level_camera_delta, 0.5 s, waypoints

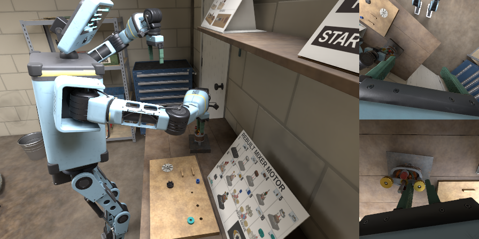R 104 589 960, 0 100 0, 35 0 -94, 29. L -133 229 1106, 0 100 0, -54 0 84, 110. Base. Camera 1547, -1 48 88, 100 2 0

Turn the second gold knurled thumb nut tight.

R500501499500448500500 L500501500500500500500 B500500500
